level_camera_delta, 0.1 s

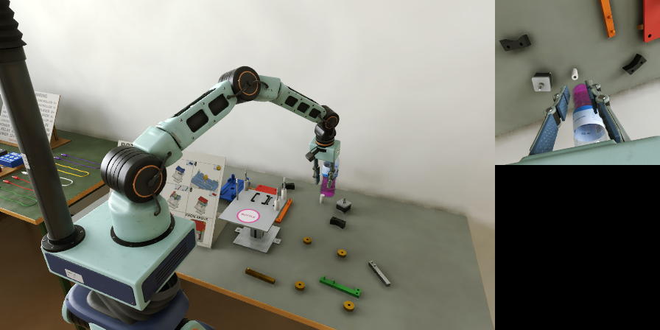R 293 639 1103, 12 97 21, -84 -1 54, 36. Base. Camera 743, 0 46 89, 100 0 0

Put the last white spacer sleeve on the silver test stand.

R502527502502502498500 B500500500
